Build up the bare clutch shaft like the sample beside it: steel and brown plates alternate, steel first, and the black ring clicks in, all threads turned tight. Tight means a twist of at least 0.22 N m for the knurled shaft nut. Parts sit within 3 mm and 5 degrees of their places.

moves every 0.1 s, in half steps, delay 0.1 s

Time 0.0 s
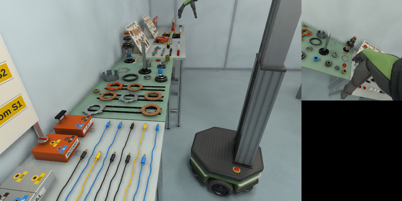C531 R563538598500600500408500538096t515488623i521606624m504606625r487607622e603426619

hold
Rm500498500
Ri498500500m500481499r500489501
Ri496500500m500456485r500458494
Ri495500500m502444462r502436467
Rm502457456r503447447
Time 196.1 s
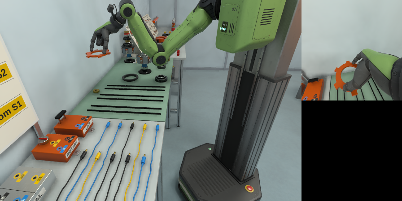C531 R435554461469587461423501563052t515503625i516593626m507545563r490542556e507572488

B500500425
B500500421
B500500418
R502498502 B500500416
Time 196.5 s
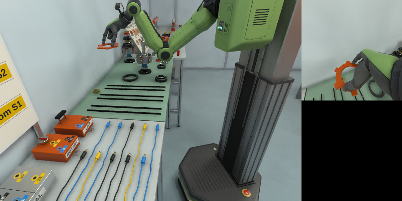C531 R441554496461587468437501578052t515503625i516593626m507545563r490542556e517572507

B500500416
B500500418
B500500422
R500500498 B500500427
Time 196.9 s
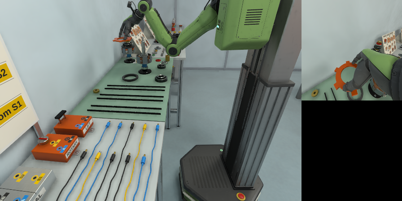C531 R457554533455587479458500591052t515503625i516593626m507545563r490542556e533572526

B500500434
B500500442
B500500451
B500500461
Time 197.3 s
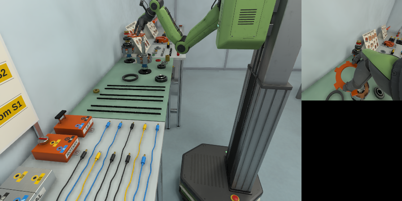C531 R473554557452587487474501597052t515503625i516593626m507545563r490542556e549572538

R498498498 B500500471
B500500483
R498498498
hold
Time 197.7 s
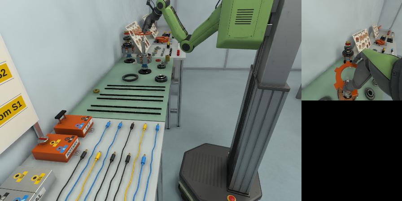C531 R485554570451587492484501599052t515503625i516593626m507545563r490542556e557572542

hold
R500500500
hold
hold
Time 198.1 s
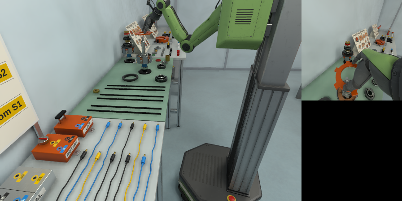C531 R485554570451587492485501599052t515503625i516593626m507545563r490542556e557572542

hold
R498522496500498500500
R494548494500496500500
R491574489500492500500
R489586487500492500500
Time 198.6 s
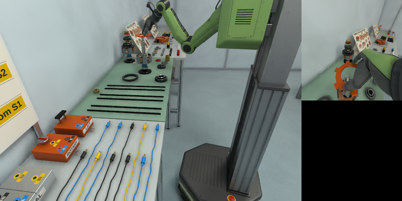C531 R485559569451587491483501599052t515503625i516593626m507545563r490542556e559575541

R493596490500492500500
R498596496
R500586498500498502500
R502570500498500504500
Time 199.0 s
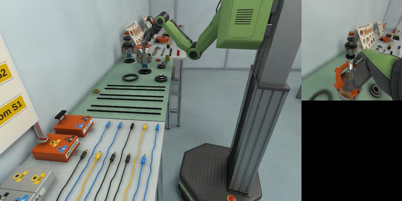C531 R483578568452587489478500598052t515503625i516593626m507545563r490542556e568584535

R502550498498502506500
R502534500498504506500
R500522500496504506500
R500516500496504504500t502544492i502455493r500501499
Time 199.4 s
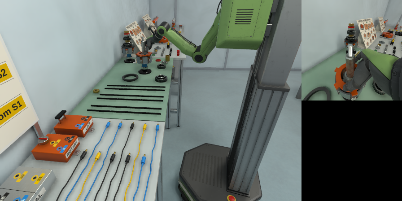C531 R483589568449585488479501598052t515503625i516593626m507545563r490542556e575588533

Rt502533497i501466498m500499503r500500502
R502502500t500511501i499487501m500499506r500499505
Rt500495500i499503500m500497509r500496507
Rt500493499i499505499m500499508r500498507
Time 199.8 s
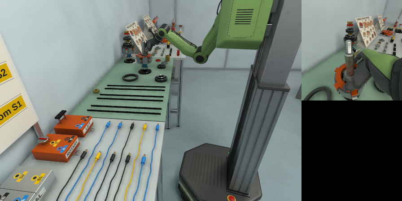C531 R483592568447584487481503598051t515502625i516593626m507544565r490542558e576588532

Rt500493499i499506499m500500506r500499505
Ri500504499r500501503
Rt500499500
hold
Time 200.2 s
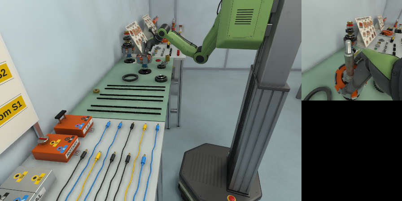C531 R483591568447584487481503598058t515496624i515596626m507543573r490540565e576589532

Ri500503499
Ri500504500
hold
hold
R510482503500504500500
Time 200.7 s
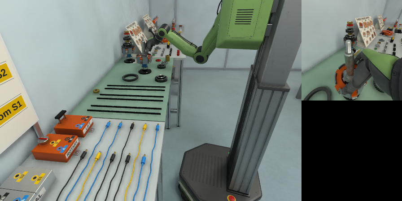C531 R483591568447584487481503598060t515496624i515599626m507543574r490540566e576589532

R522464503500506500500i500499500
R540450507502512500500i500498500
R555448510502516500500t500495499i500504499
R565444514504520504500t500494500
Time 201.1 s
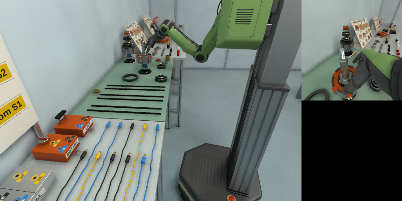C531 R488585569446584490486502599060t515496624i515598626m507543574r490540566e577587535

R565440520505522508500
R561430524507522510500
R554422526509522511500
R546418529509520509500
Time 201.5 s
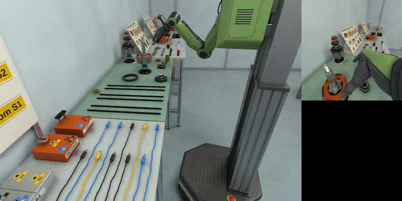C531 R502571573441580503502497600069t515490624i515603624m507543574r490540566e584584544

R538420529510518505500
R529434524508514501500
R521454517504510498500
R511476511502506498500
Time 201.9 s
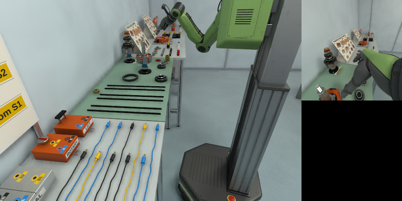C531 R509557578439578514513492599068t515490624i515603624m507543574r490540566e584577553

hold
hold
hold
hold
B500500506
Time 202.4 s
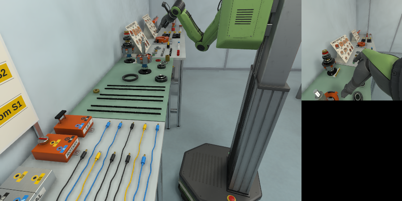C531 R510554580440578517516491598068t515490624i515603624m507543574r490540566e583575555

B500500517
B500500530
R498500498 B500500542
B500500553
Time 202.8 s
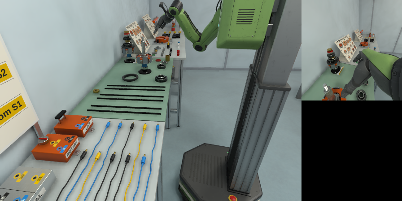C531 R503554575439578513510491599068t515490624i515603624m507543574r490540566e579575554

R498500498 B500500563
B500500570
R498498498 B500500575
R498498498500500500500 B500500580
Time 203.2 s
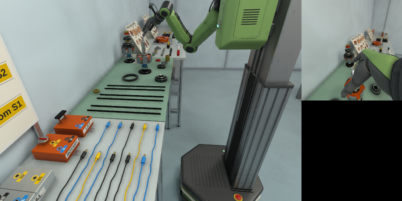C531 R482554554438578502492491599068t515490624i515603624m507543574r490540566e562575548

B500500582
B500500583
B500500580
B500500576
